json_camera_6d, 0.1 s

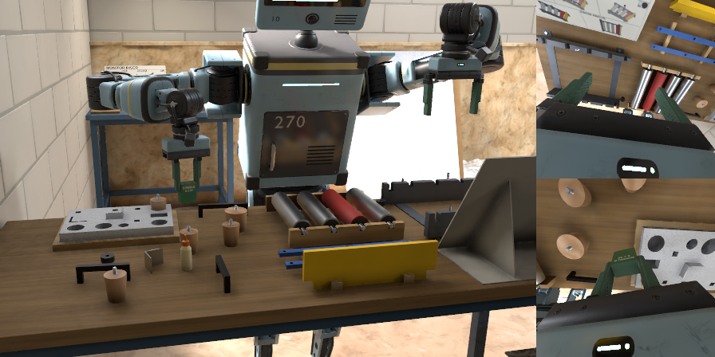R -206 15 1361, -2 96 26, -88 11 -46, 41. L 436 -165 1274, 0 96 27, -98 5 -19, 110. Base. Camera 1363, 1 -96 -27
{"right": {"position": [-0.206, 0.015, 1.361], "rotation": [0.474, 0.238, -0.848, -0.880, 0.111, -0.461], "gripper": 0.041}, "left": {"position": [0.436, -0.165, 1.274], "rotation": [0.202, 0.267, -0.942, -0.979, 0.055, -0.194], "gripper": 0.110}, "base": [0.000, 0.000, 0.000]}

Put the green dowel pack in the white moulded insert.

{"right": {"position": [-0.257, 0.018, 1.381], "rotation": [0.289, 0.257, -0.922, -0.957, 0.061, -0.283], "gripper": 0.035}, "left": {"position": [0.436, -0.165, 1.274], "rotation": [0.202, 0.267, -0.942, -0.979, 0.055, -0.194], "gripper": 0.110}, "base": [0.000, 0.000, 0.000]}
